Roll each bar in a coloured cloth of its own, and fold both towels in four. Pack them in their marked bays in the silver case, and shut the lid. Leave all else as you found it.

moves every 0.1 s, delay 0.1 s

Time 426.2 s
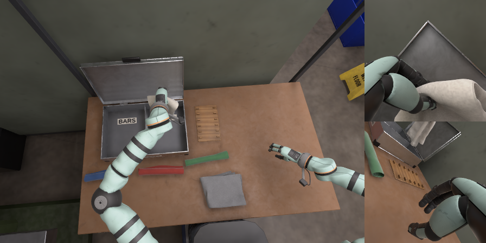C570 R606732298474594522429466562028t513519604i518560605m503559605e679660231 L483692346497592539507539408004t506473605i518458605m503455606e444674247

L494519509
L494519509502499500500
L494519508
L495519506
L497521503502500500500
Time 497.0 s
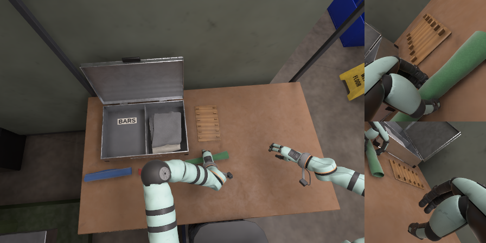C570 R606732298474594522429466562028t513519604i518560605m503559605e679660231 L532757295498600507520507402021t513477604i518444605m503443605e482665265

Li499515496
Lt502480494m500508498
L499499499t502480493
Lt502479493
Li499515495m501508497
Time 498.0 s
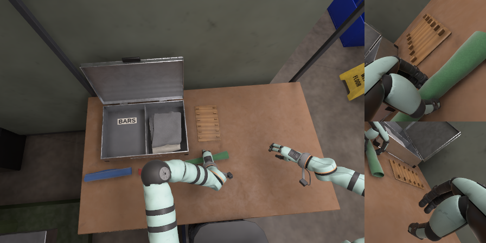C570 R606732298474594522429466562028t513519604i518560605m503559605e679660231 L533757295498600507520507402020t513477604i517444605m504444605e482665265

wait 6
L499498499
L499497499
L500495499t502478493
L500492498
L500490498
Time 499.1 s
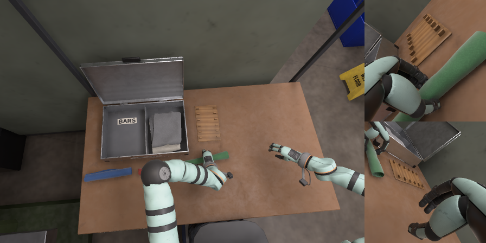C570 R606732298474594522429466562028t513519604i518560605m503559605e679660231 L533756295498600507520507402021t513477604i517444605m504444605e482665265

L500488498
L500487498i500516495
L500488498
L500490498
L500491498e501491498
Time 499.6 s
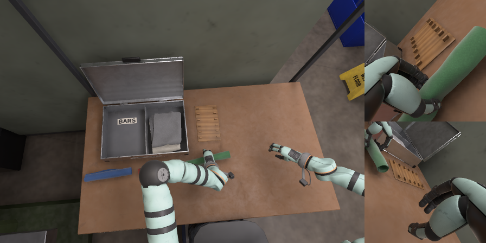C570 R606732298474594522429466562028t513519604i518560605m503559605e679660231 L533752294498600507520507402021t513478605i518444605m504444605e481661264

L500491498
Lm500508497
L499496498
hold
hold
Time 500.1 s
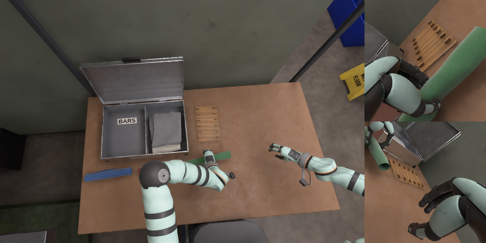C570 R606732298474594522429466562028t513519604i518560605m503559605e679660231 L533749294498600507520507402021t513478605i518445605m504444605e482659264

hold
hold
L500494499500501500500
L500490499500502500500
L499485499500502500500
L499479499500503500500
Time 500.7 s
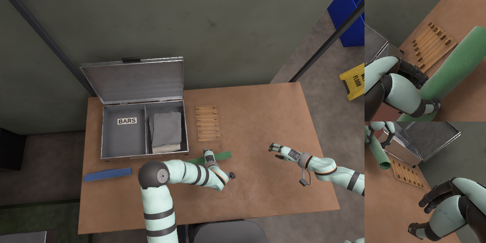C570 R606732298474594522429466562028t513519604i518560605m503559605e679660231 L533748294498600507518507402021t513478605i518445605m504445605e481657263

L500475499500505500500
L499473500500506500500
L498475501500507500500
L497479503500508500500
L495484505500510500500
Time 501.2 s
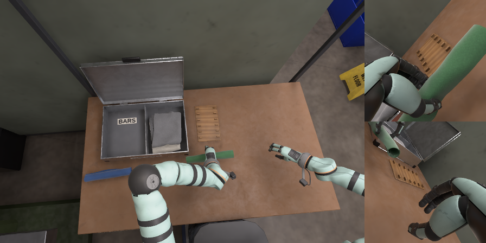C570 R606732298474594522429466562028t513519604i518560605m503559605e679660231 L533736295499600507509507401021t513478605i518445605m504445605e475650259

L494488507500512500500i499515495
L493491508500513500500
L492493509500513500500
L492493509500513500500
L493492508500513500500
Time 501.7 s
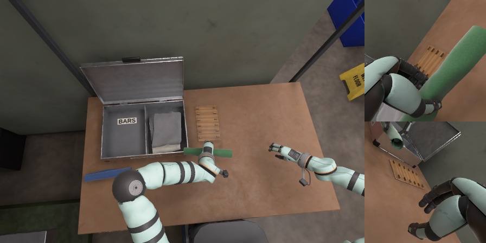C570 R606732298474594522429466562028t513519604i518560605m503559605e679660231 L530731299500600507486506401021t514478605i517445605m504445605e465650255

L492492508500513499500e489501493
L492493508500513499500e490499493
L493493509500513500500
L493492509499513500500
L492493508499513500500
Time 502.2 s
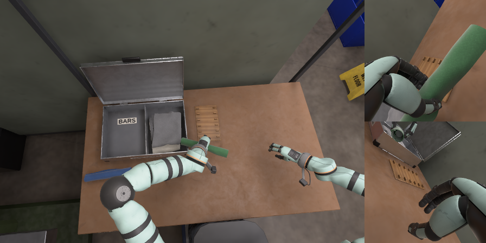C570 R606732298474594522429466562028t513519604i518560605m503559605e679660231 L526729305502600506461506408020t514478605i517445605m504445605e458649251

L492493508500513500500
L493493508500513500500
L492494508500513500500
L492494509501513500500
L492495509501513500500m500507498
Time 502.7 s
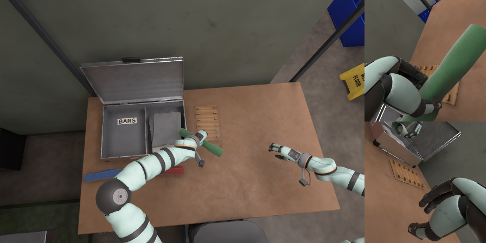C570 R606732298474594522429466562028t513519604i518560605m503559605e679660231 L522726310503600504440505420020t514478605i517445605m504445605e457647249

L491496509501514500500
L490497508501514500500
L490497508500513500500
L490497508500513500500t501478493i500514495
L491497508501513500500t501479493
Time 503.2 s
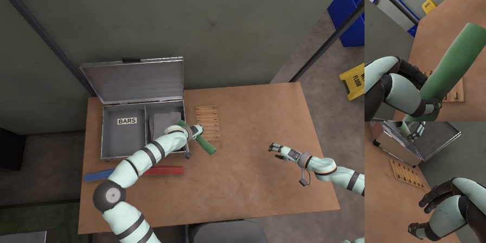C570 R606732298474594522429466562028t513519604i518560605m503559605e679660231 L518726316504600503422505438020t514478605i517445605m503445605e451659249

L491497509501513500500i500514496
L491497509500513500500i500513496
L491497508500514500500
L492497508501514499500t501480494
L491497508501513499500m500506497
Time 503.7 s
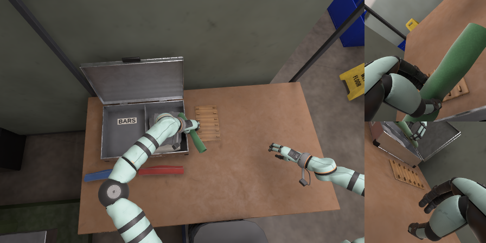C570 R606732298474594522429466562028t513519604i518560605m503559605e679660231 L513726321505600502410506458021t513478605i518445605m503445606e451670252

L491497508500512500500t501481494e512521510
L492497509500512500500e515522511
L492498508501511500500m500506498e516517511
L493498506501510500500t501480494e516513510
L495497503500507501500t501479494e514509507
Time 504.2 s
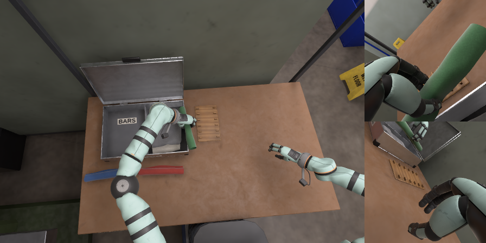C570 R606732298474594522429466562028t513519604i518560605m503559605e679660231 L508726327507600501402507484021t513478605i518445605m503445605e456680257

L497497501500504501500
Lt501480494
hold
Lt501482495i499512497
hold
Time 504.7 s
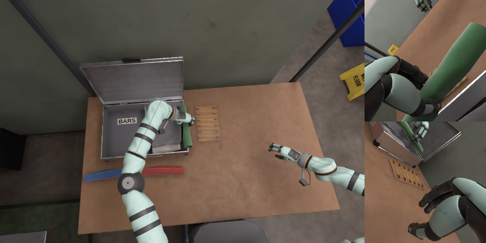C570 R606732298474594522429466562028t513519604i518560605m503559605e679660231 L506726329507600501401507491021t513478605i518445605m503445606e460682259

Lt501483495i500511497 B500501500
B500507500
Lt501485496i500510497m501505498 B500518500
Lt501486496i499509497 B500530501
B500541501
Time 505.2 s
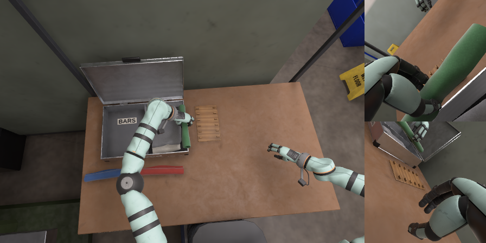C570 R604732298473594522429465562028t513519604i518560605m503559605e675660231 L504725329506600501401506491021t513478605i518445606m503445606e456682259

Lt501487497 B499551501
Lt501485496 B499558501
Lt501483495i500510497m500506498 B499561502
B499562502
Li500511497 B500560501
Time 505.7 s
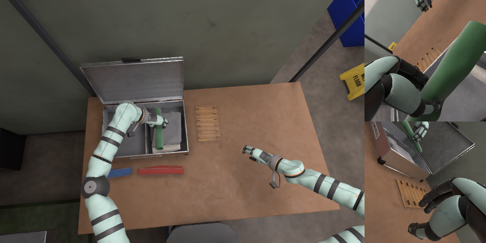C570 R573732295474594522428466561028t513519604i518560605m503559605e647660229 L473726325507600501401507490021t512479605i518445605m504445606e427682255

B500556501
B499549501
Li499510497 B500539501
Lt502484496 B500528501
B500516500
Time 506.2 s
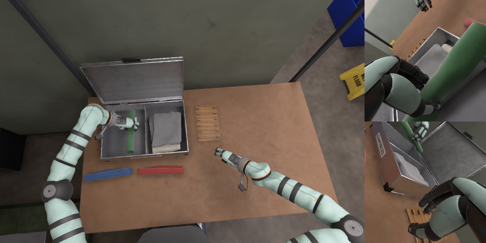C570 R543732292474594522428466561028t513519604i518560605m503559605e618660226 L443726322507600501401507490021t512479605i518445606m504445606e398682252

Lt502485496i500509497m500505498
hold
Lt501485496
hold
Lt501484496
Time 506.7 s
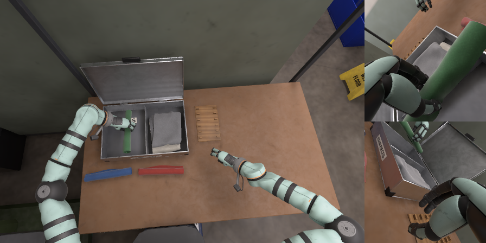C570 R541732292474594522428466561028t513519604i518560605m503559605e614660226 L441726322506600501401506490021t513479605i518445605m504445606e395682252

hold
Li499510498
hold
hold
Lt501485496i499509497
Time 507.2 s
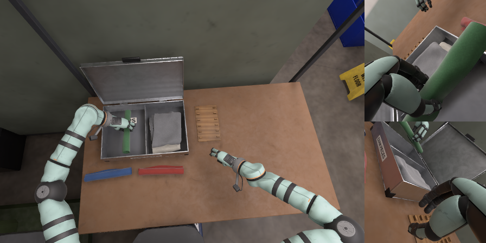C570 R540732292474594522428466561028t513519604i518560605m503559605e614660226 L440726322507600501401507490021t512479605i518445606m504445606e394682252

hold
Lt501487497i499508497
Lt501488497i500507498
Lt501487497i500508498
Lt501486497
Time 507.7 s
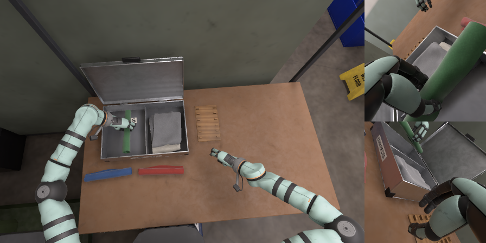C570 R540732292474594522428466561028t513519604i518560605m503559605e614660226 L440726322507600501401507490021t512479605i518445606m504445606e395682252

hold
hold
Lt501487497
Lt501488497i499507498m500504499
L500498498t501489498
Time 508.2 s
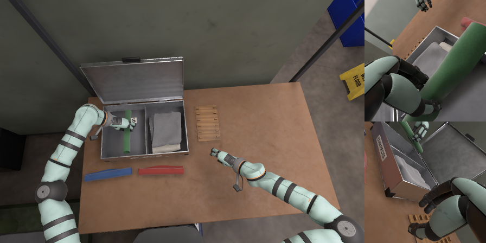C570 R540732292474594522428466561028t513519604i518560605m503559605e614660226 L440726322507600501401507490021t512479605i518445606m504445606e395682252

L501499499t501490498i500506499
L502502501500500499500
L504506503500500498500t501491498e511513505
L505509504501500498500i500505498e512517505
L506512505501501498500t501492499i499505499m500503499e516517506
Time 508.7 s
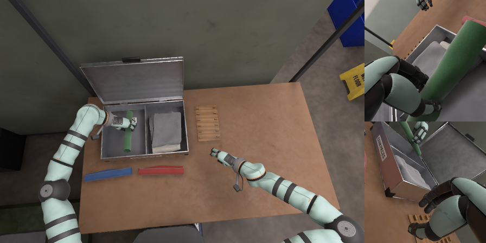C570 R540732292474594522428466561028t513519604i518560605m503559605e614660226 L441727323508600500401508490022t512479605i518445606m504445606e397685253

L507512505501501498500t501494499i499503499e519516506
L506513504501500498500e518515505
L504514502501500498500e515512505
L502516500t500495499
L502519499t500499500i500499500m500499500
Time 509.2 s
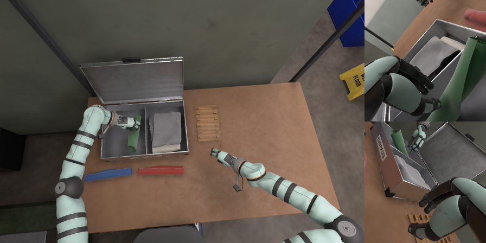C570 R541732292474594522428466561028t513519604i518560605m503559605e614660226 L445736327512599501401512491015t513475605i517448605m504447605e404694255

L499504500500500499500
hold
hold
hold
hold
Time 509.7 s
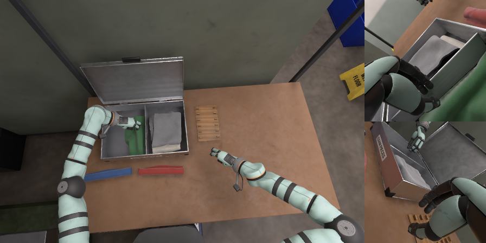C570 R540732292474594522428466561028t513519604i518560605m503559605e614660226 L445737327513599501401513491015t513474605i517447605m504447605e405694256

hold
hold
hold
hold
hold
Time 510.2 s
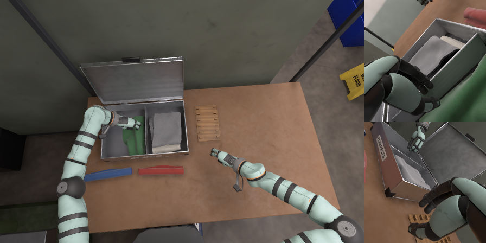C570 R541732292474594522428466561028t513519604i518560605m503559605e614660226 L445737327513599501401513491015t513474605i517447605m504447605e405694256

L497497497500499501500t500502500i500498500m500498500
L494496496500499502500t500508500i500492500m500492500
L490494495500500503500t500513500i500487500m500487500
L486491494499500504500t500513500i500487500m500488500
L482489493499499505500m500492500
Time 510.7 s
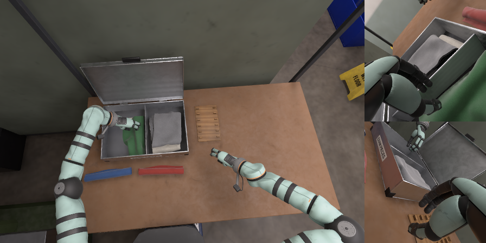C570 R541732292474594522428466561028t513519604i518560605m503559605e614660226 L443736326510599501401510490028t513481605i517440605m504440605e402693255

L479488493499499507500
L478488492499499507500
L478488492499499507500
L478488493499499507500
L478489493499499507500
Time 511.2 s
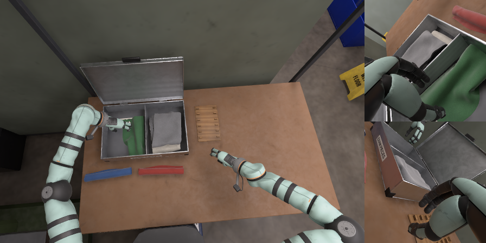C570 R540732292474594522428466561028t513519604i518560605m503559605e614660226 L431730323498600500401498488045t513489605i517432605m504432605e395688252

L481490493499500506500
L484491494499500505500
L489493496500499504500
L493495497
L497497497500500501500
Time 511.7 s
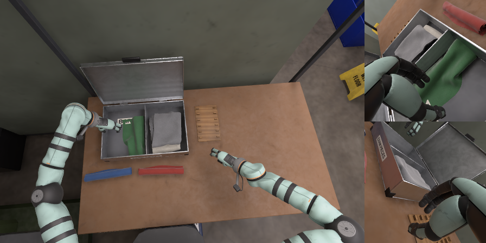C570 R540732292474594522428466561028t513519604i518560605m503559605e614660226 L421726321487599499402487487045t513489605i517432605m504432605e391684250

L499498498
hold
hold
L502499499500500499500t500496500i500503500m500503500
L504501500500499498500i500502500m500501500
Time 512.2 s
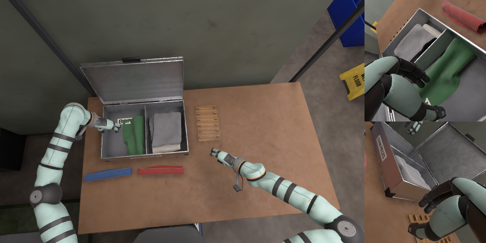C570 R540732292474594522428466561028t513519604i518560605m503559605e614660226 L421725320486599498402486487045t513489605i517432605m504432605e390684250

L507503501500499497500t500489498i500506499m500504499
L511504501501499496500t500499500i500501500m500501500
L514505502501499494500t500492499i500505500m500504500
L516506503501498493500t500503500i500500501m500501500
L517508503502498493500t500502500
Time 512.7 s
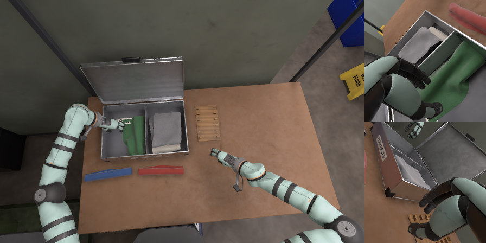C570 R540732292474594522428466561028t513519604i518560605m503559605e614660226 L427728322494600499401494485032t513481604i517437605m504436605e392686250

L517508503502499493500i500499500
L516507503502498493500e507507504
L517507503501498493500
L516508503501498493500
L516509503502498493500
